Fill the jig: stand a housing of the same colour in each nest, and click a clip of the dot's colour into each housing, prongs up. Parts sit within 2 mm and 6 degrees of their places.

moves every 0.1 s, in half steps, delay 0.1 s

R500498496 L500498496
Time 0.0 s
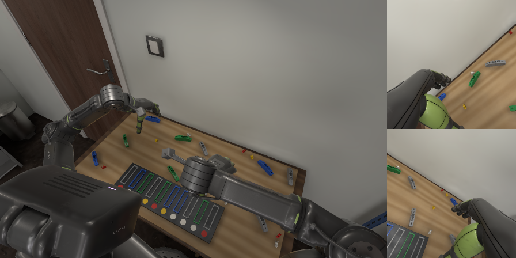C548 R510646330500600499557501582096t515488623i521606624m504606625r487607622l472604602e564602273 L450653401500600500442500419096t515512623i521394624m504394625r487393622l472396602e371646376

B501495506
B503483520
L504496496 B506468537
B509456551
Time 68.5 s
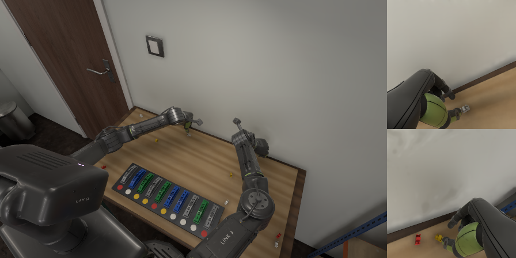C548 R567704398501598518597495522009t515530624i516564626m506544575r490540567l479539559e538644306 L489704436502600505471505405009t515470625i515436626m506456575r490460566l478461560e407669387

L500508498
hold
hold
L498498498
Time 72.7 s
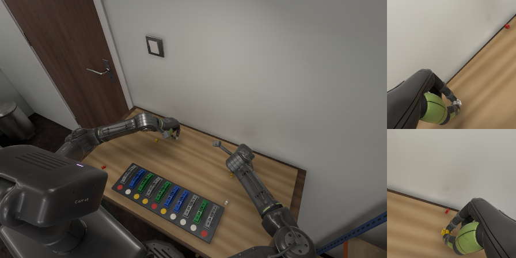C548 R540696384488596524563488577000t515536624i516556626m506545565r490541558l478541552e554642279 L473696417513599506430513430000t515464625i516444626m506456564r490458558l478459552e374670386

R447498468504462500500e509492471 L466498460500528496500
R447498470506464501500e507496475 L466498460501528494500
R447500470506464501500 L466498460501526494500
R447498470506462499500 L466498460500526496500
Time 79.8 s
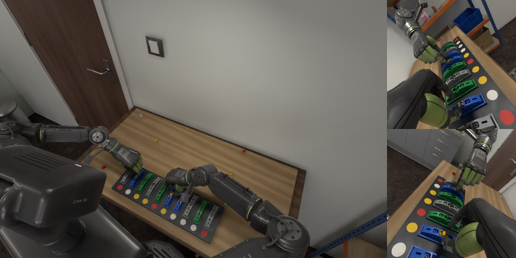C548 R473700347481598491415489552009t515530624i515564626m507544574r490540566l479539560e552639285 L432699370517598496411517543009t515470625i515436626m507457573r490460566l479461559e332639370

R578484487505506494500e521490444 L441484521502524504500
R594494487505506494500 L431494526503526506500
R600500485503508492500 L424498528501526506500
R602498486503508492500 L422496529502524504500
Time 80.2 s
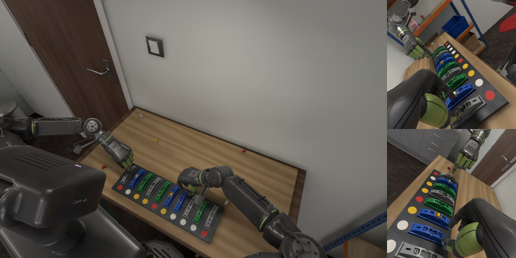C548 R489696345485599495417490555009t515530624i515564626m507544574r490540566l479539560e557636273 L419696375512599495419513557009t515470625i515436626m506457574r490460566l479461559e329631367

R602500488505506493500 L422498529504524504500
R600498487505506493500e508494449 L422498527503526506500
R594500487505508491500 L427498526501526506500
R586500488505508491500 L435500523501526506500
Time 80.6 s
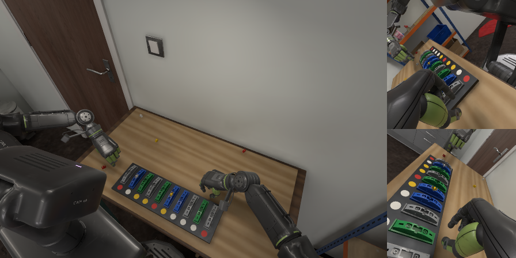C548 R512696343490599499420492560009t515530624i515564626m507544574r490540566l479539560e559636260 L402696382508600495431509571009t515470625i515436626m506457574r490460566l479461559e327624363

R568512490503506492500 L448512518503522506500
R549528492503506494500 L462530514502518504500
R531546495 L477546507502512504500
R516552498 L488552503502506502500
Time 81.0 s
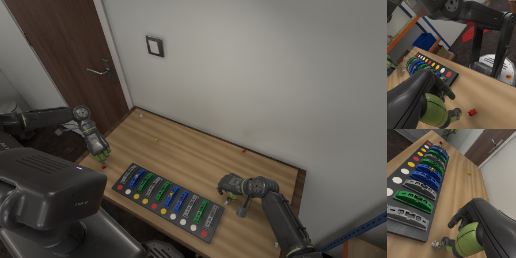C548 R527700341495600503423495564009t515530624i515564626m507544574r490540566l479539560e559638254 L390699386504600495443506582009t515470625i515436626m506457574r490460566l479461559e327625364

R506534497 L496534500
R502510498 L498510498
hold
R498498496
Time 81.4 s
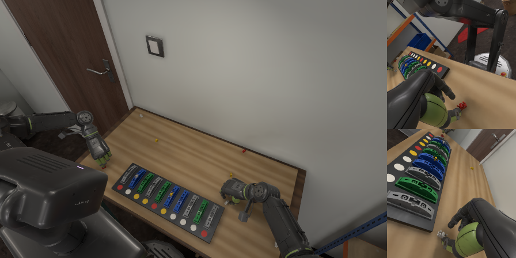C548 R529707341496600503423495564009t515530624i515564626m507544574r490540566l479539560e559641254 L388707387503600496445506584009t515470625i515436626m506457574r490460566l479461559e328628365

hold
hold
R500508500 L502506498
R500516500 L502516496
